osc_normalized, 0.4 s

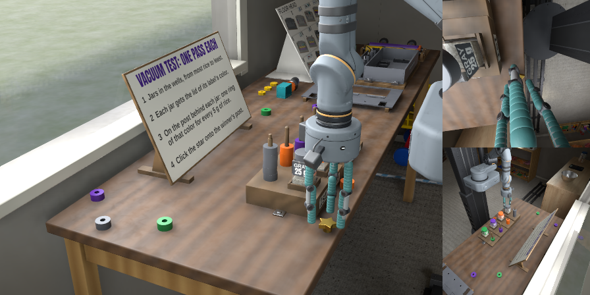R 302 72 36, 0 0 -100, -80 -60 0, 49. Base. Camera 71 938 590, 43 -80 -42, -89 -46 -4

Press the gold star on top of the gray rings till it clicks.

[-0.003, 0.000, -0.087, 0.000, 0.000, 0.000, 0.23, 0.000, 0.000, 0.000]
